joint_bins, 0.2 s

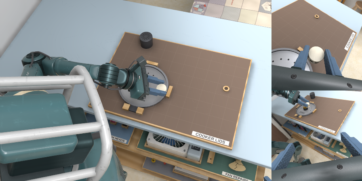R joints -29 54 60 128 -58 86 -42, 302 -321 253, 39 76 -52, 89 -45 1, 110. L joints 44 51 -57 131 -142 57 34, 449 84 124, 61 -51 -61, -65 -76 0, 36. Torso joints 360. Base. Camera 56 -288 1013, 31 42 -85, 68 -72 -10

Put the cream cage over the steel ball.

128 128 128 128 128 128 128 255 115 155 142 134 126 121 140 71 128 128 128 128
